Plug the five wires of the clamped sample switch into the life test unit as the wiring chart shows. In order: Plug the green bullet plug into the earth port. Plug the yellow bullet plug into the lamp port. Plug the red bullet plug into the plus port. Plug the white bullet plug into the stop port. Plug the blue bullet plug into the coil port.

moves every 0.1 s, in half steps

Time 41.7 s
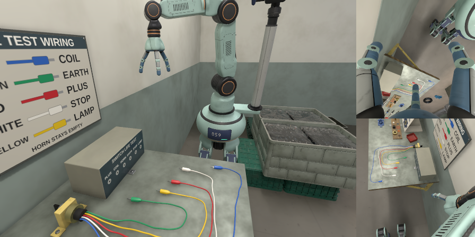C522 R473519471500600500597500474142t500418647i571541647m429541647e556454491

Rt500501500i499499500m501499500
Rt500503500i495497501m505497501
Rt500521506i480488506m520488506
Rt500530507i480488505m520488505
Rt500530506i479488504m521488504
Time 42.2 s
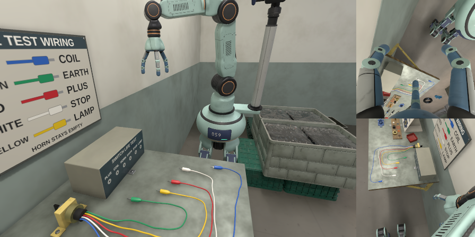C522 R473519471500600500597500474112t500437652i556532651m444532651e556454491

Rt500534500i479488501m521488501
Rt500537494i479489500m521489500
Rt500537489i480489498m520489498
Rt500534484i482490496m518490496
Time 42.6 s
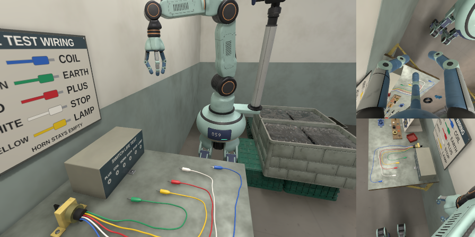C522 R473519471500600500597500474045t500482648i531518652m469518652e556454491

Rt500531479i486492496m514492496
Rt500527476i491494496m509494496
Rt500522476
Rt500517479
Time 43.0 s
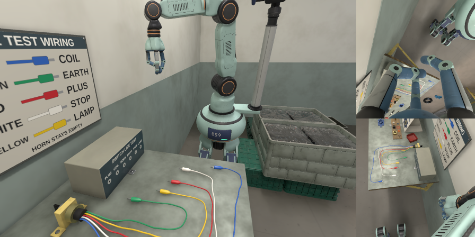C522 R473519471500600500597500474024t500519621i518510647m482510647e556454491

Rt500509482
Rt500504491 B505500500
Rt500500495 B519500500
Rt500500496 B534500500
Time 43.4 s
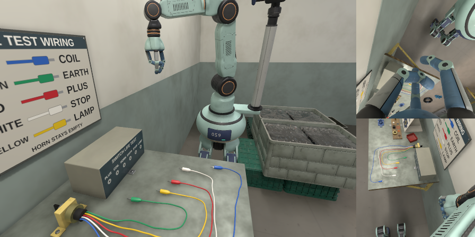C522 R472518469500600500597500474029t500528604i517509647m483509647e555454488

Rt500500496 B542500500
Rt500500496 B540500500
B529500500
hold
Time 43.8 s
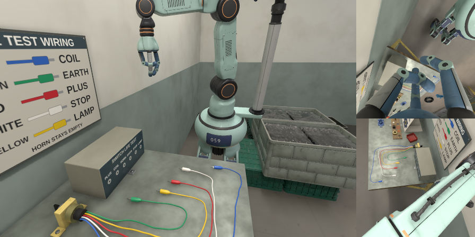C522 R467519452500600500597500474029t500528600i517509647m483509647e551454472

hold
Rt500500501
hold
Rt500500502
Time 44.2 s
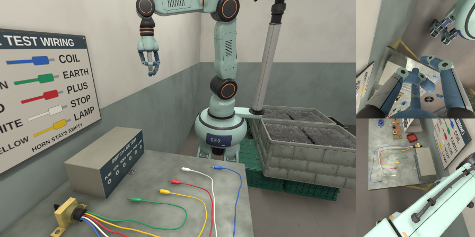C522 R467519452500600500597500474029t500528600i517509647m483509647e551454472

hold
Rt500500502
hold
hold
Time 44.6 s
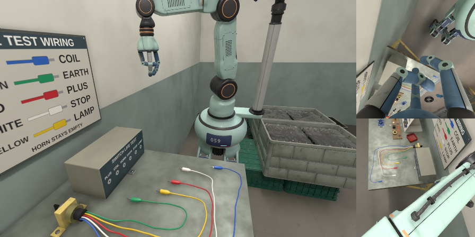C522 R467519452500600500597500474029t500528602i517509647m483509647e551454472

R500504482499514497500
R502510465498532495500
R501516445495550491500
R500520431493562488500
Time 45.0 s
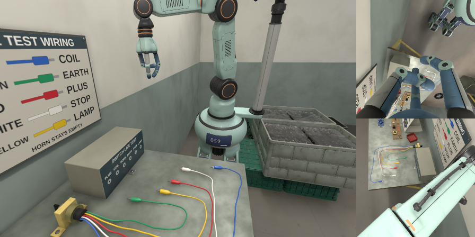C522 R468520445504600498588496453029t500528602i517509647m483509647e548454471

R501522425491568487500
R502522423487570489500
R502524423487570491500
R503524426486570493500
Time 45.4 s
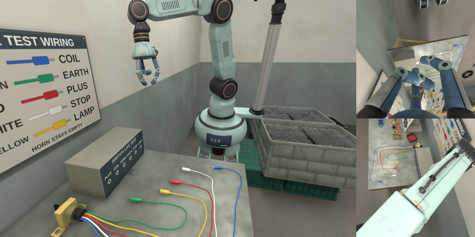C522 R468525428508599487552485416029t500528602i517509647m483509647e542456468

R503526426485570495500
R505526427485570495500
R504526428483570498500
R503528426484570501500
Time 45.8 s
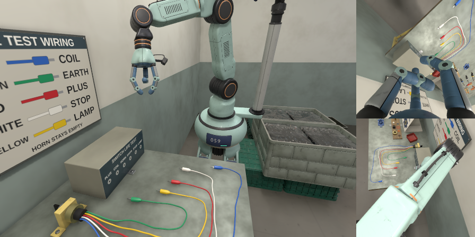C522 R468531411501597474502474403029t500528602i517509647m483509647e543456466

R505528427483568503500
R506530425484570505500
R505532427486570506500
R506534429485570508500
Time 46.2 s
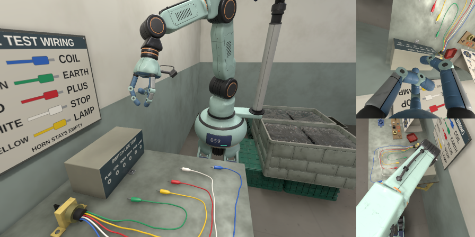C522 R468538395482593469455464418029t500528602i517509647m483509647e546456464

R505536431487568509500
R507536432490566511500
R508538430491566513500
R506540429491566513500
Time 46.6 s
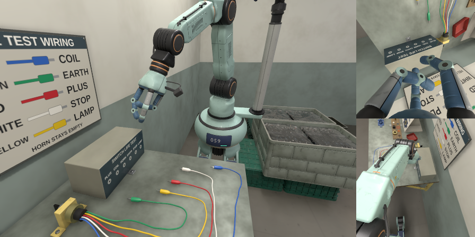C522 R469546380460589477424454453029t500528602i517509647m483509647e544459457

R505544431493568514500
R504548433495568515500
R505554436497570516500
R504558437498570517500
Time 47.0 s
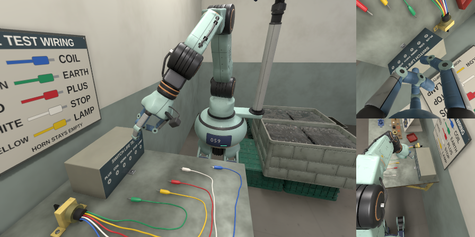C522 R469556366445583499417445497029t500528602i517509647m483509647e540471437

R502568441499558515500
R502580445499542511500
R502580459500522504500
R501572476
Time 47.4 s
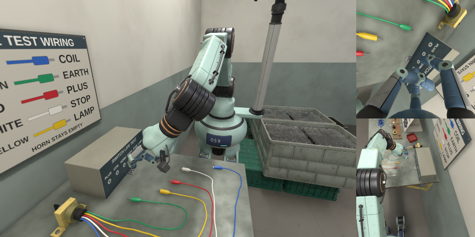C522 R469572355442579519425439523029t500528602i517509647m483509647e536492418

R500556487
R501536494
R501522498
R500512500
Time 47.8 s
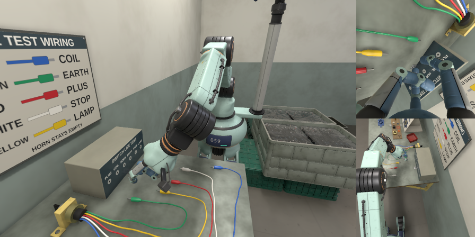C522 R469581353441579519425438523029t500528602i517509647m483509647e535497415

hold
hold
hold
hold
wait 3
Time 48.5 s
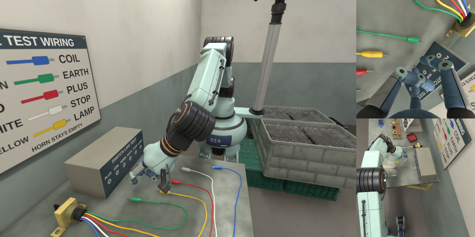C522 R469582353441579518425439523029t500528602i517509647m483509647e535498415

R497506487499494502500
R496512476499488502500
R496518471500484500500
R496522471500482500500
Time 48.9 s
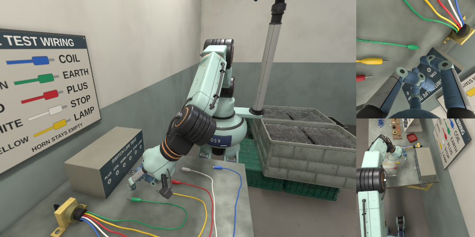C522 R469584348440579514423438518029t500528602i517509647m483509647e535500413

R496526476500488500500
R496528480
R498528486498498499500
R499522493
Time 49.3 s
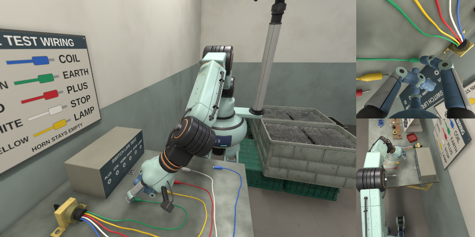C522 R468590344439579510422438513029t500528602i517509647m483509647e534505411

R499516497
R500510500
hold
R500500500
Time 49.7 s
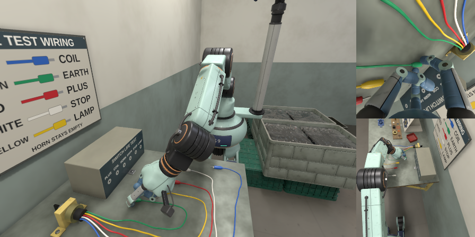C522 R468592343439579510422438513029t500528602i517509647m483509647e534506410

hold
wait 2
Ri486492495m514492495
hold
Ri486493494m514492494
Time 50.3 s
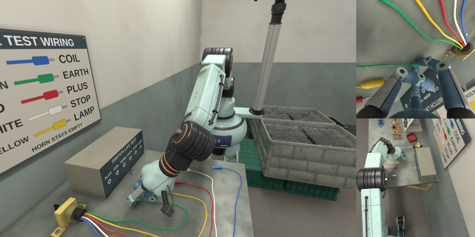C522 R468592343439579510422438513018t500528602i511505645m489505645e534506410

Ri485493493m515493493
Ri484494492m516494492
Ri485495492
Rt500500499
Rt500500498m515496492
hold
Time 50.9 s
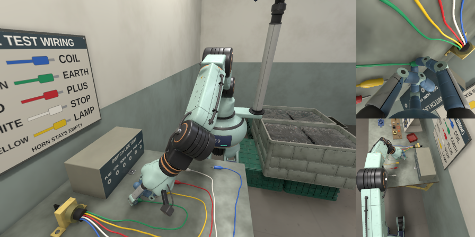C522 R468592343439579510422438513016t500528600i510503645m490503645e534506410

hold
hold
R502494501
R501482507
R499462529500502500500
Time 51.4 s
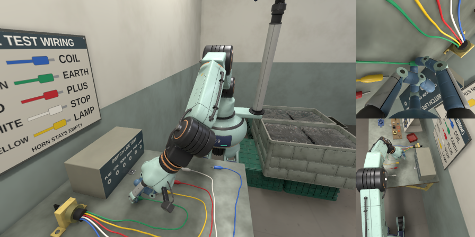C522 R468589345439579510422438513016t500528600i510501645m490501645e534504411

R499448555500506500500
R501454576500508500500
R501472588502508501500
R501486594503510499500
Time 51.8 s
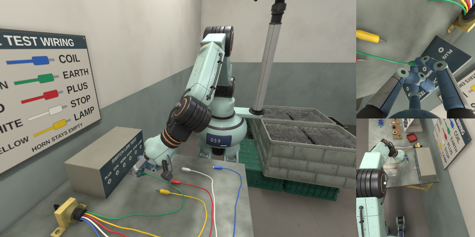C522 R468581362439578513424438518016t500528600i510501645m490501645e536489421

R501494594503510499500
R501498576
R500502554500504500500
R499502533
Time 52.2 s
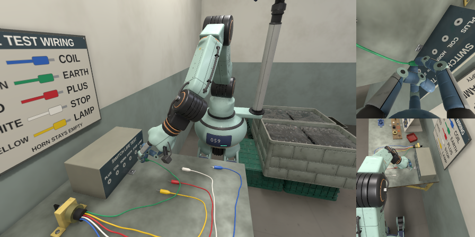C522 R468581377440578515424438521016t500528600i510501645m490501645e537480429

R500502518
R500500509
R501500503
hold
hold
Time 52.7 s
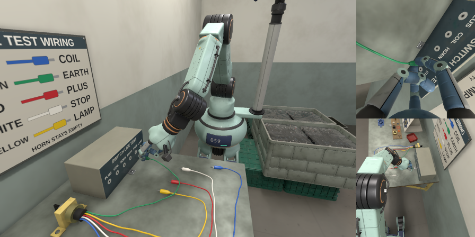C522 R469581379440579516424438521016t500528600i510501645m490501645e537479430

Ri488498494m512498494
Ri483495490m516495490
Ri483495489
Rt500500501
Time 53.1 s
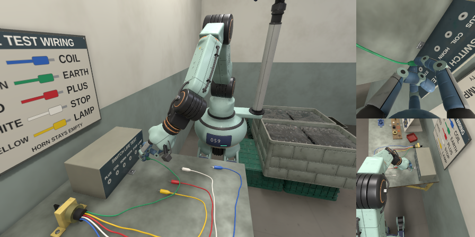C522 R469581379440579516424438521016t500528600i510499644m490499644e537479430

Ri484498490m517498490
Rt500500502i484499491m517499491
hold
hold
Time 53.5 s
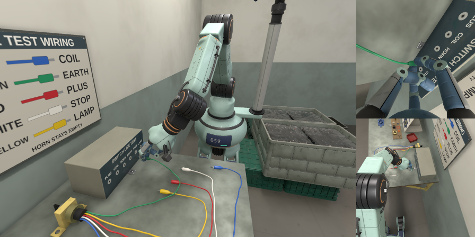C522 R469581379440579516424438521016t500528602i510499644m490499644e537479430

hold
hold
hold
R488502496501502498500
R478506496
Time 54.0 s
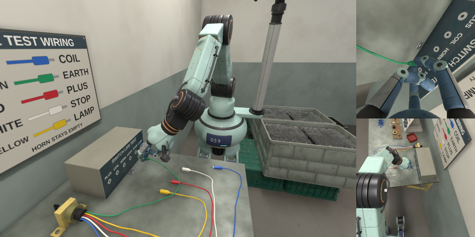C522 R467581378441579517424439521016t500528602i510499644m490499644e536479429

R474506498
R478502500500502500500
R481502502
R485500504
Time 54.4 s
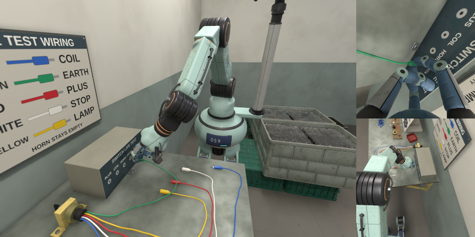C522 R462582379441579518424439522016t500528602i510499644m490499644e534481428

R487500503
R489500504
R490500502
R492500503
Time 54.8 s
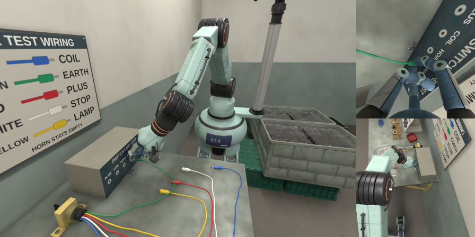C522 R460582379441579517424439522016t500528602i510499644m490499644e532482429

R489500504
R487500505
R486500506
R486500506
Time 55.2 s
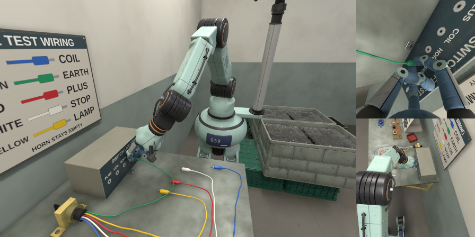C522 R458582380441579517424439522017t500528602i510496643m491497643e532482429

R489500504
hold
R500502500
R505502498
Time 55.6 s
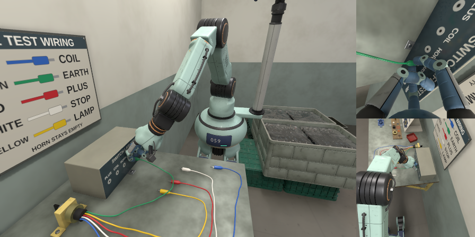C522 R458582380441579517424439522017t500528603i510497643m491497643e531482429

R505502498
hold
hold
hold
Rt500500499i508505499m492505499
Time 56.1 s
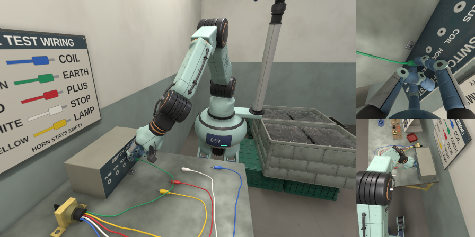C522 R459582380441579517424439522016t500528602i510498643m491498643e532482429

hold
Rt500501500i508504499m492504499
Rt500500501i508506501m490507502
Ri502506504m496506504
